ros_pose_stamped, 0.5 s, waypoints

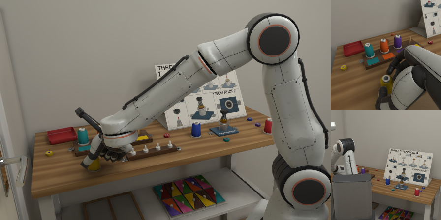R 666 180 899, 59 24 -77, 37 -93 0, 24, tips 24 35 155, 23 99 157, 9 62 105, -14 57 94, -31 55 85. Base. Camera -62 684 1378, 59 -73 -34, -78 -62 -2
pose: {position: {x: 0.6655, y: 0.1797, z: 0.8987}, orientation: {x: -0.925, y: -0.176, z: -0.331, w: 0.064}}
gripper: {position: 0.0243}
thumb: {thumb_x: 0.0242, thumb_y: 0.0350, thumb_z: 0.1546}
index: {index_x: 0.0235, index_y: 0.0989, index_z: 0.1567}
middle: {middle_x: 0.0091, middle_y: 0.0623, middle_z: 0.1051}
ring: {ring_x: -0.0138, ring_y: 0.0574, ring_z: 0.0938}
little: {little_x: -0.0306, little_y: 0.0551, little_z: 0.0847}
base: {forward: 0.0000, left: 0.0000, turn_left: 0.000}

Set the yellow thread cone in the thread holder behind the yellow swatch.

pose: {position: {x: 0.6656, y: 0.1794, z: 0.8926}, orientation: {x: -0.925, y: -0.176, z: -0.331, w: 0.064}}
gripper: {position: 0.0197}
thumb: {thumb_x: 0.0242, thumb_y: 0.0390, thumb_z: 0.1546}
index: {index_x: 0.0245, index_y: 0.0949, index_z: 0.1567}
middle: {middle_x: 0.0091, middle_y: 0.0624, middle_z: 0.1045}
ring: {ring_x: -0.0138, ring_y: 0.0575, ring_z: 0.0938}
little: {little_x: -0.0301, little_y: 0.0564, little_z: 0.0835}
base: {forward: 0.0001, left: 0.0004, turn_left: 0.000}
